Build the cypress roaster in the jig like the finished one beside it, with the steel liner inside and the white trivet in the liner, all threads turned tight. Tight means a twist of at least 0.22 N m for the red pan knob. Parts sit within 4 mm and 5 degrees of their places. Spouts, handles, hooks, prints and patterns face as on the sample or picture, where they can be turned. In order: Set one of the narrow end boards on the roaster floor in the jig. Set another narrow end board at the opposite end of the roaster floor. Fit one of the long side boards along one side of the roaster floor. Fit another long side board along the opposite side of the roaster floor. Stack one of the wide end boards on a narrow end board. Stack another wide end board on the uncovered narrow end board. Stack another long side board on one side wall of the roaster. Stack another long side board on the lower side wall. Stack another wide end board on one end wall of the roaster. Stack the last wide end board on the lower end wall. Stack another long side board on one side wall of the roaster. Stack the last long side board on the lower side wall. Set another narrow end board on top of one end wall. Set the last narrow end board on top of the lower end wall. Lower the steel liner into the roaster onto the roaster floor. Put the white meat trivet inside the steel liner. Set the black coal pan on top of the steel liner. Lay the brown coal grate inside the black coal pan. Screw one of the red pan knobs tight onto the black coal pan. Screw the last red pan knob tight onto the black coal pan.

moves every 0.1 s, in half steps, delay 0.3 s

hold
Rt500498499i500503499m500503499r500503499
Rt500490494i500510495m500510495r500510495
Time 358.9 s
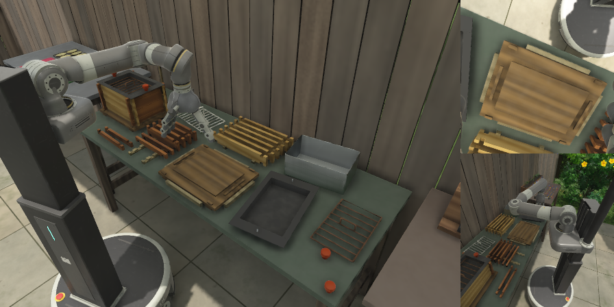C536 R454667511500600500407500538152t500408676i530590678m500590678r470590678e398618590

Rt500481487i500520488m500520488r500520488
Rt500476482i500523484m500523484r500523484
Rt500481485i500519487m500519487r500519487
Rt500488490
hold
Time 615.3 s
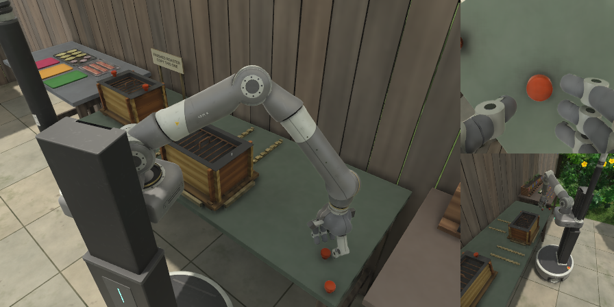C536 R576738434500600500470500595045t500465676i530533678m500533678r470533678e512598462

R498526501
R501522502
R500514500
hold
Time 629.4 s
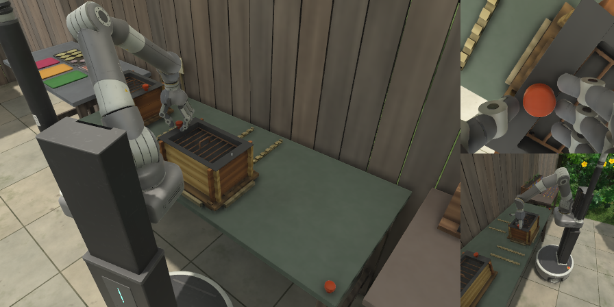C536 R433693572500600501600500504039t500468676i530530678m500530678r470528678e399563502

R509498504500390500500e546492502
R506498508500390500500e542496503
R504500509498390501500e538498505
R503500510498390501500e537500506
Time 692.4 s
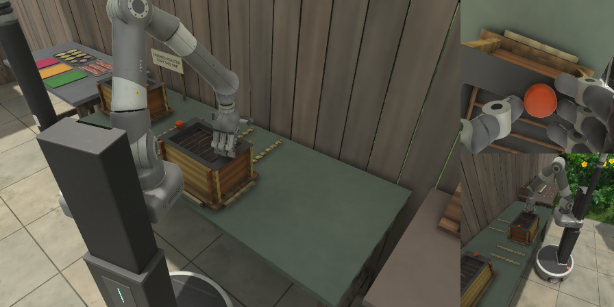C536 R490694521501600499488500401040t500469676i530529678m500532678r470527677e431552490

R504500489501396502500r500501500
R506500490500396500500
R505500493500396500500
R507500496500396500500
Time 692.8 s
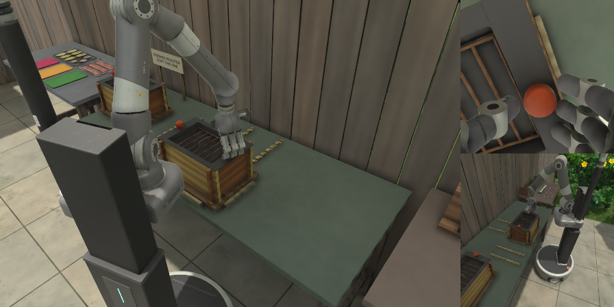C536 R491694520500600500557500418038t500468676i530529678m500530678r470529678e437550483

R510500497500398500500
R510500497500400500500
R511500499500398500500
R510498502500396500500
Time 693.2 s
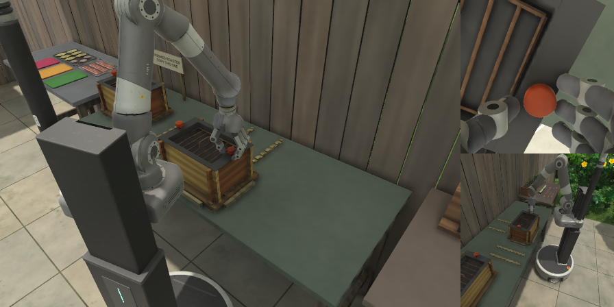C536 R493694518500600500600500493038t500468676i530529678m500529678r470529678e441549480

R509500504500396500500
R509500504500396500500
R507500505500396500500
R506500508500396500500
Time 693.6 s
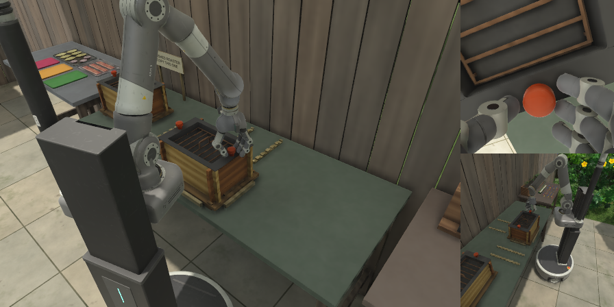C536 R495693519500600500575500566038t500468676i530529678m500529678r470529678e444549478

R504500509500402500500
R502500508500412500500
R501500506500424500500
R498500505500436500500
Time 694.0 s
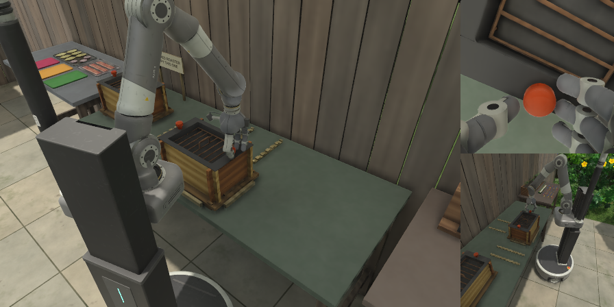C536 R496694520500600500507500600038t500468676i530529678m500529678r470529678e448550476

R500500504500456500500
hold
hold
Rt500501500i500499500
